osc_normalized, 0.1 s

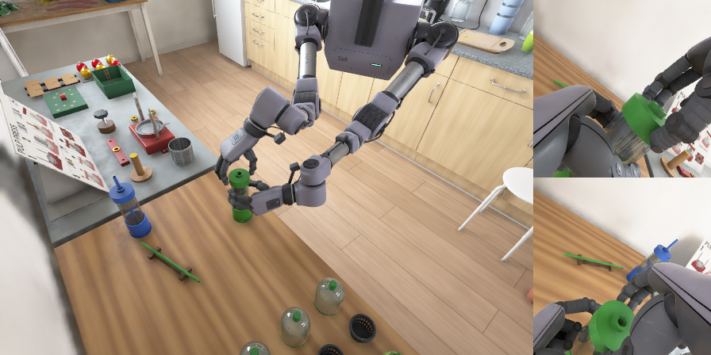R 678 -180 178, 0 0 -100, 76 -65 0, 61, tips 14 8 124, 24 86 125, 5 83 125, -12 42 57, -27 38 53. L 677 -186 120, -18 -97 -18, -98 18 0, 39, tips 15 -20 124, 23 -73 125, 5 -75 125, -12 -43 56, -28 -40 51. Base. Camera 1183 151 762, -64 -31 -70, -43 90 0

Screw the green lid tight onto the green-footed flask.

[0.000, 0.000, 0.000, 0.001, -0.003, 0.322, -0.40, 0.000, 0.000, 0.000, 0.000, 0.000, 0.000, 0.000, 0.000, 0.000, 0.000, -0.004, 0.009, 0.000, -0.003, 0.009, 0.000, 0.000, 0.000, 0.000, 0.000, 0.000, 0.49, 0.000, 0.000, 0.000, 0.000, 0.000, 0.000, 0.000, 0.000, 0.000, 0.000, 0.000, 0.000, 0.000, 0.000, 0.000, 0.000, 0.000, 0.000]
